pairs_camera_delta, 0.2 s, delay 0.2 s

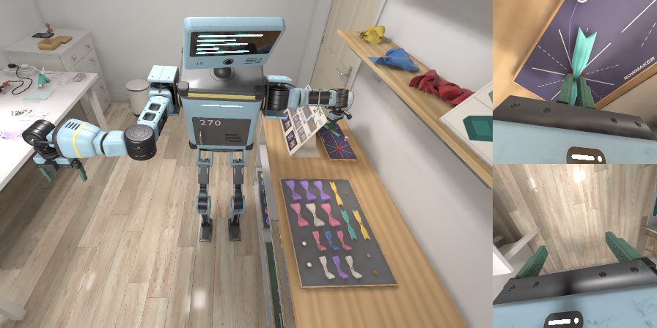R -681 52 943, -8 72 69, 99 2 10, 110. L 567 -239 1657, -7 72 69, -84 33 -44, 11. Base. Camera 969, 8 -72 -69

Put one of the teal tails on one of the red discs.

L: position x=+0 y=+4 z=+4 grip=-11 | base forward=+0 left=+0 turn_left=+0.0
